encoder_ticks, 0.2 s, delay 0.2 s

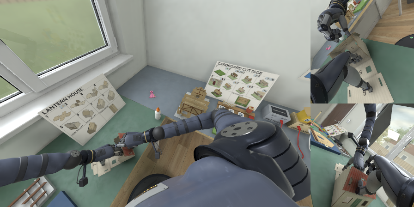R joints 29 47 -79 111 18 5 15, 370 14 99, 28 61 -74, 20 72 67, 29, tips 16 17 107, 16 78 107, 6 44 74, -10 40 66, -21 39 60. L joints 87 32 -144 104 -19 3 83, 379 95 15, 1 -3 -100, -2 100 -3, 94, tips 15 8 124, 21 -102 125, 4 -102 126, -13 -102 122, -28 -101 104. Torso joints 722. Base. Camera 113 -42 691, 57 -34 -75, -52 -86 0
2378,2579,1154,3317,2256,2102,2222,29,16,17,107,16,78,107,6,44,74,-10,40,66,-21,39,60,3043,2413,414,3234,1833,2077,2988,94,15,8,124,21,-102,125,4,-102,126,-13,-102,122,-28,-101,104,722,0,0,2048

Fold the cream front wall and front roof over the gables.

2395,2588,1147,3338,2262,2075,2231,30,16,17,107,16,77,108,6,44,75,-9,40,66,-21,40,60,3094,2399,383,3268,1849,2071,3001,93,15,5,125,21,-101,126,4,-104,126,-13,-102,122,-28,-102,104,721,0,0,2048
